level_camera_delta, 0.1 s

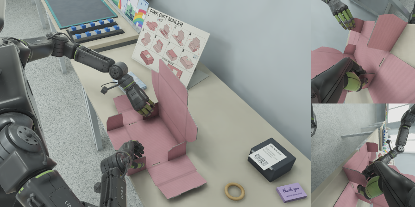R -63 866 662, 62 73 28, -47 6 88, 20, tips 15 31 123, 21 65 125, 4 66 125, -12 66 121, -28 68 109. L -45 890 947, 48 86 19, -31 -4 95, 0, tips 17 -41 124, 24 -54 127, 5 -52 125, -12 -50 121, -28 -49 109. Base. Camera 1733, 0 66 75, 100 1 0

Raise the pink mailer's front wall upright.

R501501501500500500502t500498500i500500500m500500500r500500500l500500500 L500510502500500501501t503473487i495519491m500506497r500502499l500499500
